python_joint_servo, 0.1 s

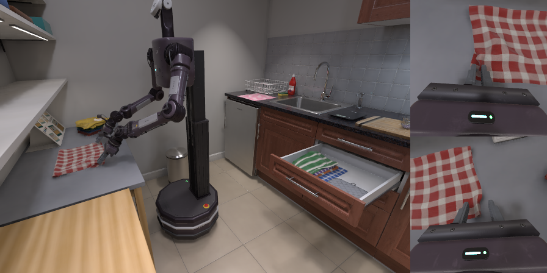R joints -4 21 -21 86 6 -35 30, 550 -234 811, 71 -3 -70, -8 -100 -3, 45. L joints 21 28 -65 81 11 -42 58, 553 94 805, 69 -8 -72, -8 -100 4, 11. Torso joints 850. Base. Camera 494 1240 1356, -44 -81 -39, -88 48 -2
right.servo_j([-0.066, 0.368, -0.373, 1.505, 0.104, -0.605, 0.532])
right.gripper.move(0.045)
left.servo_j([0.370, 0.485, -1.128, 1.406, 0.185, -0.725, 1.013])
left.gripper.move(0.011)
torso.move(0.850)
base.move(0.000, 0.000, 0.000)

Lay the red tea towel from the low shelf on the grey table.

right.servo_j([-0.066, 0.389, -0.378, 1.516, 0.093, -0.611, 0.557])
left.servo_j([0.367, 0.500, -1.119, 1.423, 0.174, -0.729, 1.017])
left.gripper.move(0.045)
